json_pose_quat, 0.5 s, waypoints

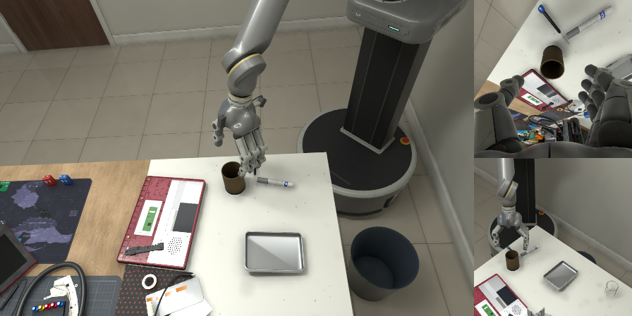R 750 -14 161, 26 0 -97, 2 100 0, 113, tips 0 -69 177, 30 67 179, 0 67 179, -30 67 179. Camera 1093 479 927, -35 -49 -80, -72 68 -11
{"arm": {"position": [0.750, -0.014, 0.161], "rotation": [0.130, 0.012, 0.991, 0.000], "gripper": 0.113, "thumb": [0.000, -0.069, 0.177], "index": [0.030, 0.067, 0.179], "middle": [0.000, 0.067, 0.179], "ring": [-0.030, 0.067, 0.179]}}

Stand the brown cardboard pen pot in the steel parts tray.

{"arm": {"position": [0.755, -0.016, 0.149], "rotation": [0.138, 0.012, 0.990, 0.000], "gripper": 0.120, "thumb": [0.000, -0.073, 0.176], "index": [0.030, 0.071, 0.178], "middle": [0.000, 0.071, 0.178], "ring": [-0.030, 0.071, 0.178]}}
